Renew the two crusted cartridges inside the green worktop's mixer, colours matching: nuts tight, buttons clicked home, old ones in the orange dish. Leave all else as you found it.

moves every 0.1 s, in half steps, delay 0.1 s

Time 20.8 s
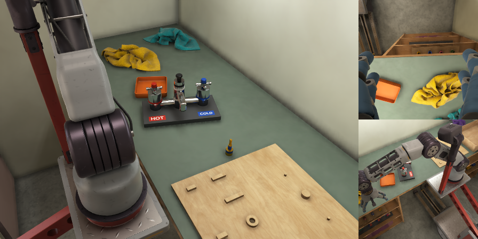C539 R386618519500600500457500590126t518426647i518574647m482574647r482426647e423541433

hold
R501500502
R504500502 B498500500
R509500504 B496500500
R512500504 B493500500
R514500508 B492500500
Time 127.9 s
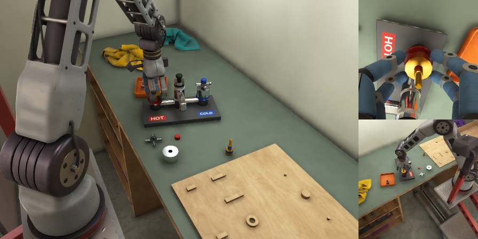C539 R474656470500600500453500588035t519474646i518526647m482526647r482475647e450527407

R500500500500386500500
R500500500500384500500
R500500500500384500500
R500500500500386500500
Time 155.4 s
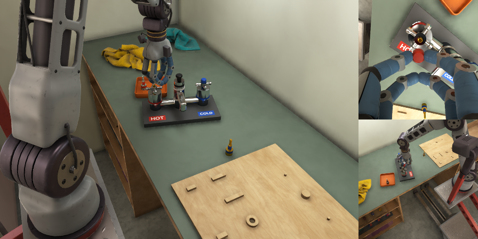C539 R478637465500600500570500572013t518486646i518515646m482506643r482494643e448519394

R497520507
R498508501
hold
hold
R500504500
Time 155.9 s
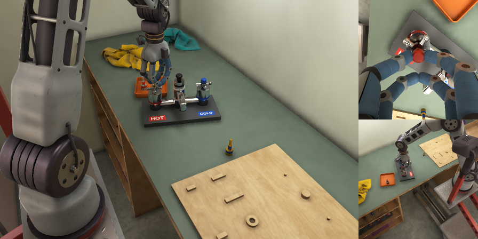C539 R477640467500600500570500572013t518486646i518515646m482506643r482494643e449521398

R499510498
R499514498
R499514498
R500514500
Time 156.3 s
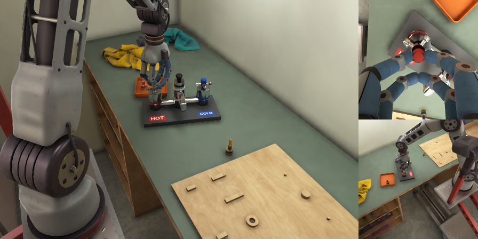C539 R477642467500600500570500572013t518486646i518515646m482506643r482494643e449521398

R500514500
hold
hold
hold
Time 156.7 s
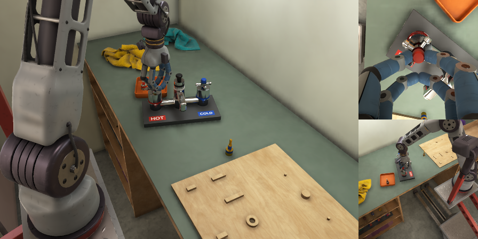C539 R477644467500600500570500572013t518486646i518515646m482506643r482494643e449522399

Rt500507498i500490497m500495498r500505498
Rt500501500i500499500m500499500r500501500
R500498500t500499500i500501500m500501500r500499500
hold
Rt500499499i500500499m500501499r500499499
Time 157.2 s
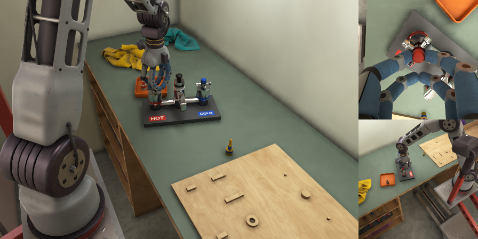C539 R477644467500600500570500572016t518485647i518517646m482507644r482493644e449522399

R500498500i500501500r500499500
R500486500t500495500i500505500m500505501r500495501
R499474498t500494500i500507500m500510502r500490502
R487474487i500505501m500511503r500489503
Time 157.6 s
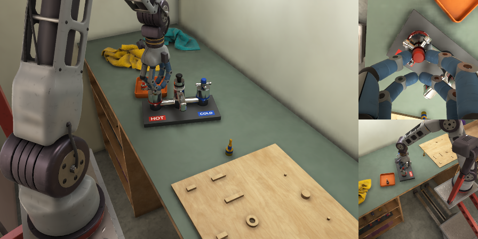C539 R477643467500600500570500572020t518483646i518519646m482509643r482491643e449521399

R476482477t500498500i500502500m500509502r500491502
R480500479i500499500m500506501r500494501
R491516489m500503501
R498524497m500502501r500498501
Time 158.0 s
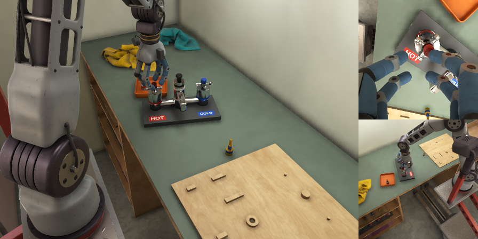C539 R473639464500600500570500572029t518478646i518523646m482520646r482480646e447519394

R500522500
R499526498
R498528497i500502503
R498526497i500503504
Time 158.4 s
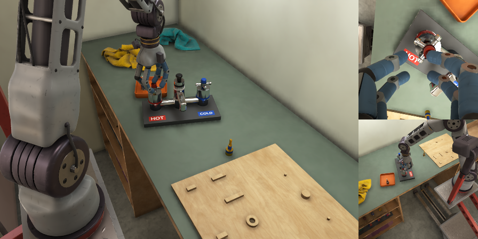C539 R474642464500600502570499571025t518478646i518519643m482522647r482478647e447519395

R497520495i500504506
R495510496i500505507
R498498497i500506507
R506488506i500507506
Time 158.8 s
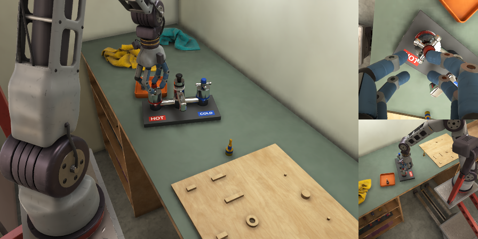C539 R474642464500600502570498571025t518478646i518519644m482522647r482478647e447519395

R514484515
R519486519i500504501
R518492517i500498498
R511498510i500497497
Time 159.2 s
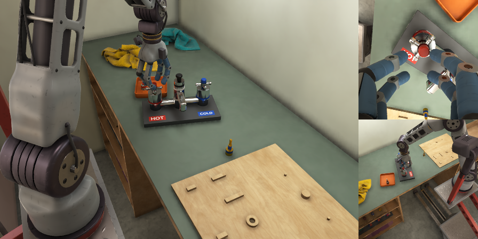C539 R476639466500600500570500572031t518478646i518525650m482522647r482478647e448520396

hold
hold
hold
R501486502
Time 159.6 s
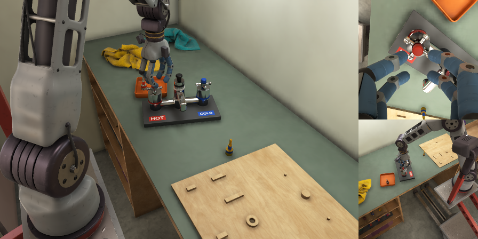C539 R477639467500600500570500572028t518478646i518522647m482522647r482478647e448520397

R508468502
R529454505
R553452509
R577468514
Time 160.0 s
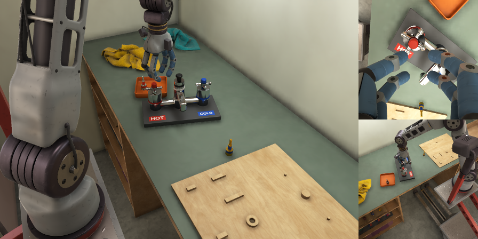C539 R481632468500600500570500572028t518478646i518522647m482522647r482478647e448519395

R591488514
R599500516
R601500515
R600504518
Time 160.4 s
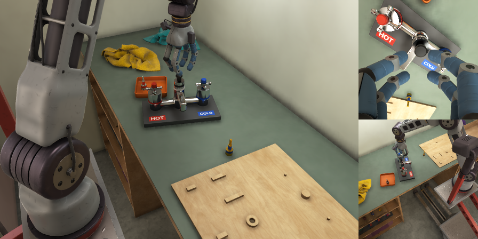C539 R500629471499600500570500572028t518478646i518522647m482522647r482478647e456523398

R597510515
R578528513
R557546509
R532546506
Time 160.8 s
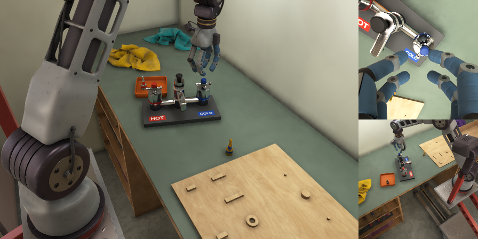C539 R518633474499600500570501572028t518478646i518522647m482522647r482478647e468530403

R513534502
R502518499
hold
hold
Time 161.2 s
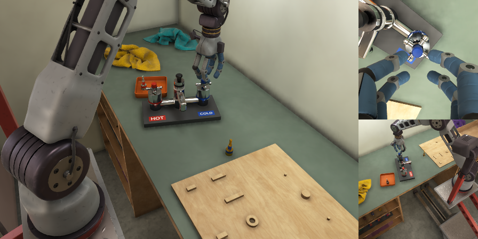C539 R522639474500600500570500572028t518478646i518522647m482522647r482478647e471534407

hold
R499516498
R501530497i500498500m500498500r500502500
R501530497t500504501i500494500m500495500r500506500
R500518500m500495500
